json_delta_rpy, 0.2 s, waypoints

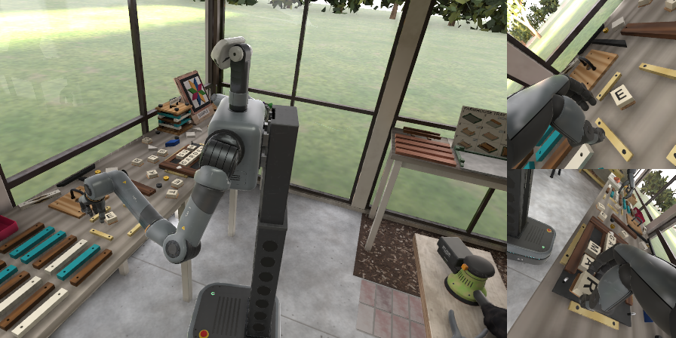R 231 -652 919, -1 -1 -100, 40 92 -1, 35, tips 17 20 123, 26 72 125, 6 71 125, -13 42 56. L 551 120 935, 0 0 -100, -81 59 0, 45, tips 17 -16 124, 26 -77 125, 6 -78 125, -13 -40 67. Base. Camera -53 1026 1744, 3 -86 -51, -99 -8 8

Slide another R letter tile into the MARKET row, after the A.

{"right": {"position": {"x": 1.7, "y": 6.2, "z": -1.0}, "rotation": {"roll": 0.0, "pitch": 0.2, "yaw": 5.9}, "grip": 0.21, "thumb": {"thumb_x": 1.8, "thumb_y": 19.0, "thumb_z": -4.5}, "index": {"index_x": -1.0, "index_y": -9.3, "index_z": -2.0}, "middle": {"middle_x": 0.0, "middle_y": -9.6, "middle_z": -2.6}, "ring": {"ring_x": 0.2, "ring_y": -0.4, "ring_z": 0.7}}, "left": {"position": {"x": 0.0, "y": 0.0, "z": -0.1}, "grip": 0.47, "thumb": {"thumb_x": -0.1, "thumb_y": 0.6, "thumb_z": 0.0}, "index": {"index_x": -0.1, "index_y": -0.1, "index_z": 0.0}, "middle": {"middle_x": 0.0, "middle_y": 0.6, "middle_z": -0.1}, "ring": {"ring_x": 0.0, "ring_y": 0.0, "ring_z": 0.1}}}
